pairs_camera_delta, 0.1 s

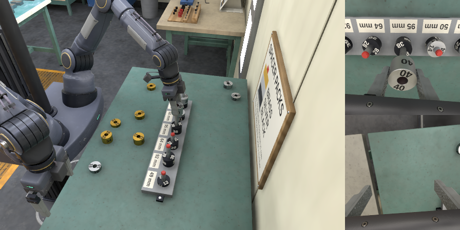R -300 197 677, -1 74 67, 19 -66 73, 110. L 19 -29 1020, 20 76 62, 27 -65 71, 44. Base. Camera 1666, 1 -74 -67

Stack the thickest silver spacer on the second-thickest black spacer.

R: position x=+0 y=+0 z=+0 | L: position x=-1 y=+9 z=+8 rotation rx=+0.0 ry=+0.0 rz=-0.1 grip=-19
